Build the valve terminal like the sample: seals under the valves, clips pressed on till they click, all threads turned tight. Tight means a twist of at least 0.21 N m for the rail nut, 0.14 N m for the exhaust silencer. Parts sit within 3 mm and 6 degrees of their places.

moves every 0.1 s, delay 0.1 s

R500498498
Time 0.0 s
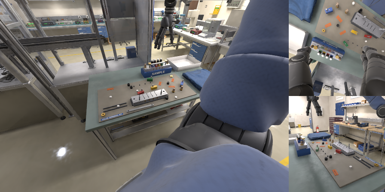C545 R538559452500600500427500431152t500408677i515590678m485590678e592457354 E456544

R498498498
R495498499 B500499498
R490498499500499500500 B500499495
R486498499500498500500 B499499493
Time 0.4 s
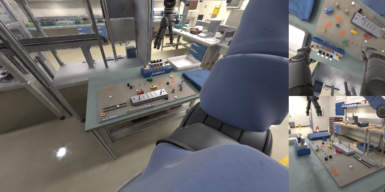C545 R537559452500600500428500431152t500408677i515590678m485590678e591457354 E456544

R482498499500498500500 B499498491
R478498499501498500500 B499497488
R474499499501497501500 B499497486
R470499499500497501500 B499496484
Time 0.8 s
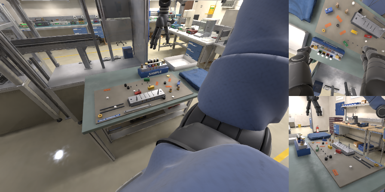C545 R529559453500600500430500429152t500408677i515590678m485590678e585456357 E456544

R467498498500496500500 B499496483
R464498498500496500500 B498495481
R460498497500496501500 B498495479
R459498497500496501500 B498495478
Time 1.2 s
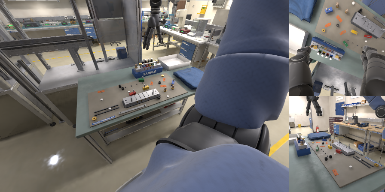C545 R514559453500600500434500425152t500408677i515590678m485590678e576455359 E456544

R458499496500495500500 B498495477
R455499494500495500500 B498494477
R455499494500495501500 B498494476
R455498494501495501500 B498495476
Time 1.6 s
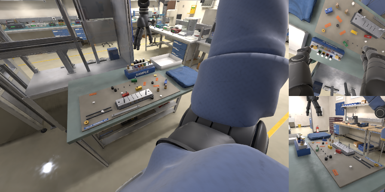C545 R496559451501600499439500421152t500408677i515590678m485590678e564454363 E456544

R455498493501495501500 B498495476
R454497491500495501500 B498494475
R456498491500495501500 B498494476
R458499491500496501500e474507510 B498495477
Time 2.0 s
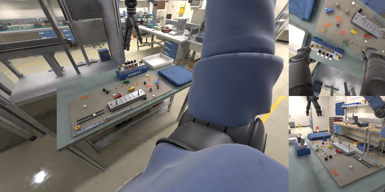C545 R477559449500600500445500416152t500408677i515590678m485590678e551453365 E456544

R459499490500496501500e478513515 B498495478
R461498490500496501500e481516517 B498495478
R465499490500496501500e482517518 B498495480
R468499490500496500500e483518517 B498496482
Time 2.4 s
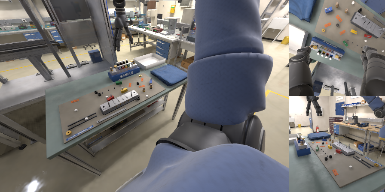C545 R460559446500600500450500413152t500408677i515590678m485590678e542456368 E456544

R470499490500496500500e483517516 B499496484
R473498491500497500500e484516514 B499496485
R477498492500498500500e486515513 B499497487
R482499492500498500500e488514511 B499498490
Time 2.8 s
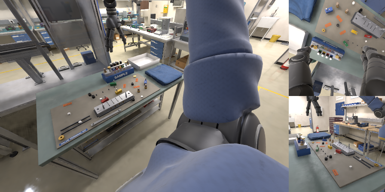C545 R449559443500600500454500411152t500408677i515590678m485590678e537462374 E456544

R485498494e490511509 B499498492
R489499495500499500500e492509507 B500498494
R494498496e495507505 B500499496
hold
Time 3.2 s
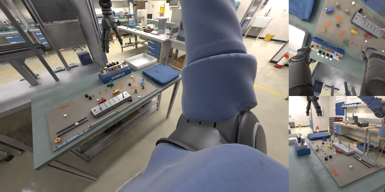C545 R442559441500600500456500410152t500408677i515590678m485590678e533465377 E456544

hold
hold
hold
hold
E504500
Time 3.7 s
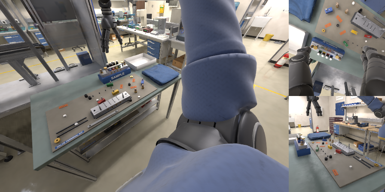C545 R442559440500600500456500410152t500408677i515590678m485590678e534466377 E456544

E523500
E552500
E579500
E588500
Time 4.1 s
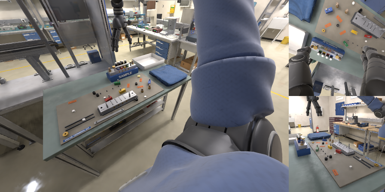C545 R468559446500600500446500416152t500408677i515590678m485590678e551466372 E463544

E575500
hold
hold
hold
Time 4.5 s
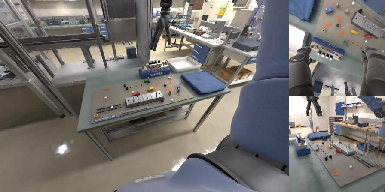C545 R534559445500600500424500435152t500408677i515590678m485590678e592466350 E480544

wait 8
R499498498
R499497497
hold
R499497497
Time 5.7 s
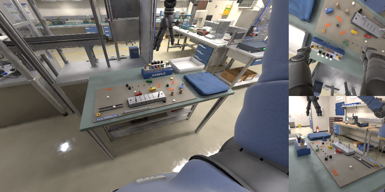C545 R537559444500600500423500436152t500408677i515590678m485590678e593466349 E481544

hold
hold
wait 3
R500495497t500508500i500492500m500492500
R501494495500499500500t500512500i500488500m500488500
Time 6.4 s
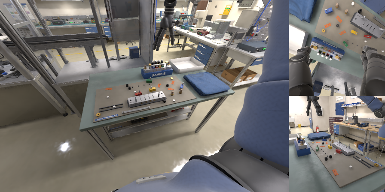C545 R537559444500600500423500436152t500408677i515590678m485590678e593466349 E481544

R503503489500497500500t500511500i500489500m500489500
R505515483500496500500t500509499i500490499m500490499
R507522480500496500500t500507500i500489500m500489500
R508524480500495500500t500506500i500489500m500489500
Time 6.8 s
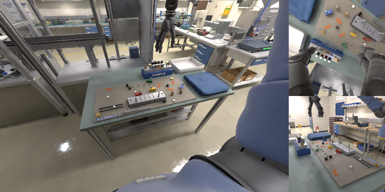C545 R539562439500600500426500433129t500423677i515574678m485574678e598466347 E481544

R508525479500495500500t500506500i500488500m500488500
R507526478500495500500t500507500i500489500m500489500
R507526478500495501500t500507500i500489500m500489500e526517499
R508526479500495501500t500508500i500488500m500488500e525518500
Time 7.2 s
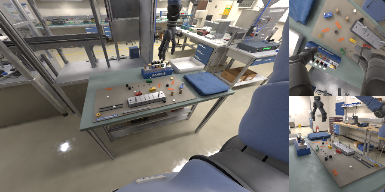C545 R542574431501600500431500428107t500431677i515560678m485560678e608470345 E481544

R508526479500495500500t500509500i500488500m500488500e523516499
R508526479500495500500t500509500i500488500m500488500
R508525479500494500500t500509500i500488500m500488500
R508525479500494500500t500509500i500488500m500488500
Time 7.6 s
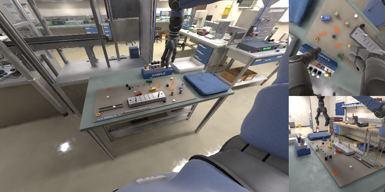C545 R546586423500600500437500423083t500441677i515546678m485546678e618476344 E481544

R507525478500495500500t500509500i500488500m500488500
R508526479500495500500t500511500i500488500m500488500
R508526479499495501500t500511500i500488500m500488500
R508526479499495501500t500512500i500494500m500494500e519519499
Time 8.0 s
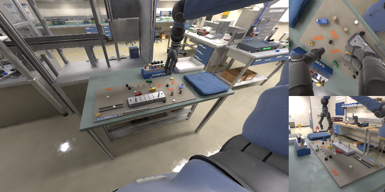C545 R549598415500600501443501418056t500453677i515532678m485532678e625480342 E481544

R508526479500495500500t500512500i500495500m500495500e518520499
R508525479500495500500t500513500
R508525478500495500500t500503499i500496499m500496499
R507525479500495500500t500510496i500491497m500491497
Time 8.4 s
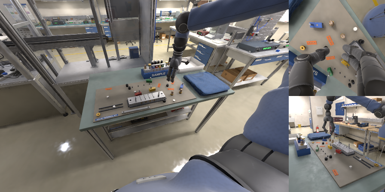C545 R553609406500600500449500414035t500468677i515526678m485526678e632487341 E481544

R507524480500495500500t500503499i500499499m500499499
R506521482500496500500t500510498i500496499m500496499
R505516486500497500500t500512497i500493498m500493498
R503509491500498500500t500499501i500504501m500504501
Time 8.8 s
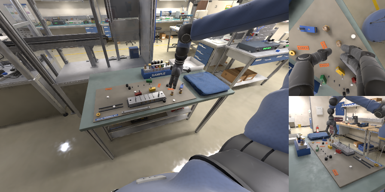C545 R556619399500600500455500411023t500475675i515521677m485521677e637492340 E481544

R501503495i500506502m500506502
Rt500493503
hold
hold
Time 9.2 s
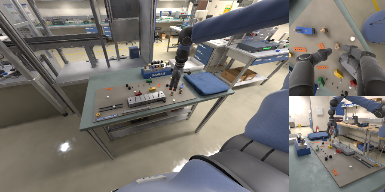C545 R556621397500600500456500410030t500473676i515525678m485525678e639493340 E481544

hold
hold
R499498499
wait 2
R500505499
R501513500
R501522500e501515509
R501525500e501517510
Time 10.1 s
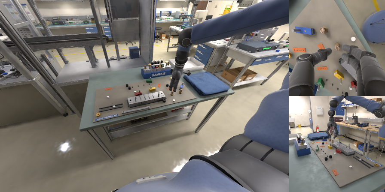C545 R557624398500600500456500410030t500473676i515525678m485525678e638494341 E481544

R500520499
R500511498
R499504498
hold
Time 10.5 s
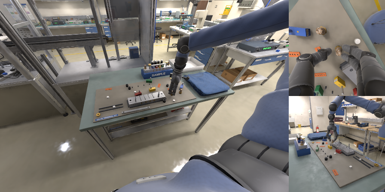C545 R557633398500600500456500410030t500473676i515525678m485525678e638499344 E481544

hold
hold
Rt500505500i500495500m500495500
hold
Ri500495500m500495500
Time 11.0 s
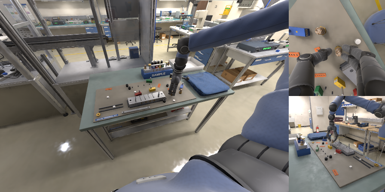C545 R557634398500600500456500410025t500475676i515523678m485523678e638499344 E481544

Rt500505500i500495500m500495500
Ri500495500m500495500
Rt500504500i500495500m500495500
Rt500505500i500495500m500495500
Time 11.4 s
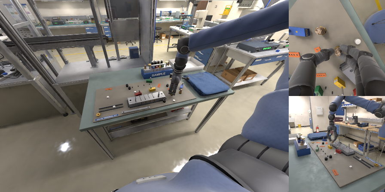C545 R557634398500600500456500410014t500481676i515517678m485517678e638499344 E481544

Ri500495500m500494500
Rt500502500i500494500m500499500
Rt500502499i500498499m500497499
R500499499t500506498i500496498m500495498
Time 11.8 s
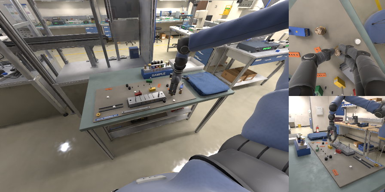C545 R557633398500600500456500410009t500483677i515513679m485515679e638499344 E481544

Rt500507497i500496497m500494497
hold
Rt500507497i500495498m500493497
Rm500493498
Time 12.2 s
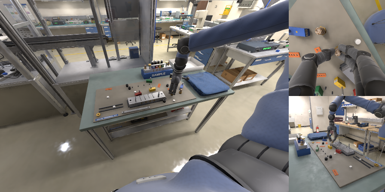C545 R557634398500600500456500410007t500485676i515513678m485514678e638499344 E481544

Rt500506498
hold
R499495499
R499490499
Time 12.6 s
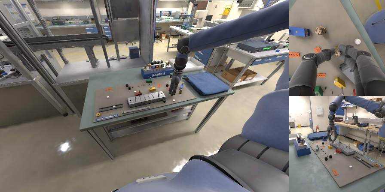C545 R557634398500600500456500410007t500484676i515513678m485514678e638499344 E481544

R498484498500496500500
R496479498500489500500
R491479497500477500500
R486483496500464500500e490488501
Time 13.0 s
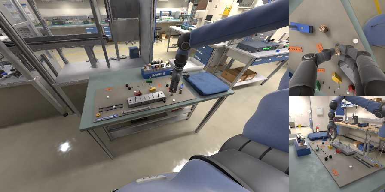C545 R556627398499600500467500406006t500484676i515513678m485514678e638496342 E481544

R482489496500455500500e486489505
R481493495500452500500t500508497i500494498m500493497e485489506
R481495495500451500500t500509497i500493498m500492497e484488506
R482495495500451500500e485488505
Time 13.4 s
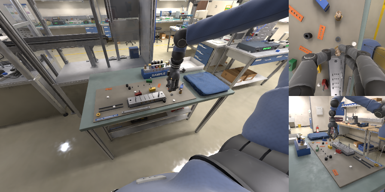C545 R549623396500600500531500405006t500485676i515513678m485514678e632490343 E481544

R482495495500452500500e484489505
R482496494500452501500t500509496e485489504
R482496494500451501500i500493497e484489504
R481495494500451501500e484490505
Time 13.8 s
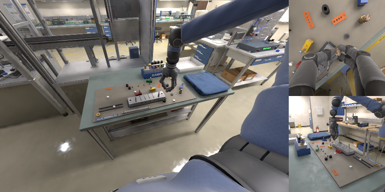C545 R542622394500600500586500449006t500485676i515513678m485514678e625484345 E481544

R482496495500453500500e484491505
R484497495500457500500
R487500496500466501500
R491503497500479501500
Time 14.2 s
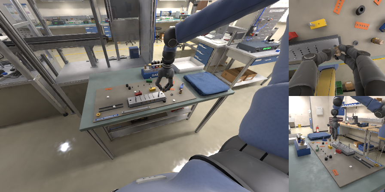C545 R535621392501600499599500512006t500485676i515513678m485514678e617478347 E481544

R496505498500490500500
Rt500507497i500494498
R499499499501499501500t500506498i500495499m500494498
hold
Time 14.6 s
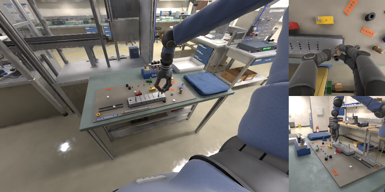C545 R533623392500600499596500526006t500485676i515513678m485514678e614478348 E481544

Ri500495498
hold
hold
hold
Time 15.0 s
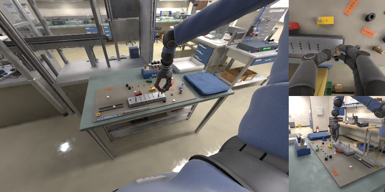C545 R533623392499600500596501527006t500484676i515513678m485514678e614478348 E481544

hold
R500502499
R500505499500500499500
R500507499
R499507499
